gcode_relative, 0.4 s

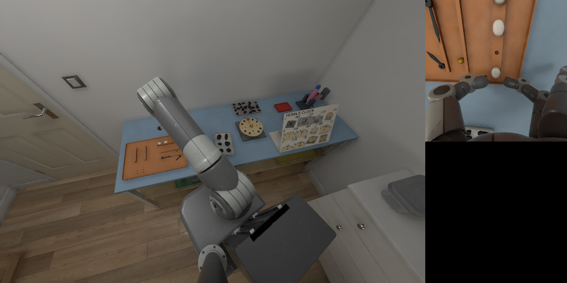R 665 -5 57, 0 0 -100, 94 -35 0, 28, tips 0 -27 158, 30 125 157, 0 24 161, -30 125 157. Base. Head -34 57. Camera -1 118 939, 46 -31 -83, -56 -83 0

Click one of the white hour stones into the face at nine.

G91 G1 X-0.5 Y-0.7 Z-4.2 A0.0 B0.0 C0.0 S27.8
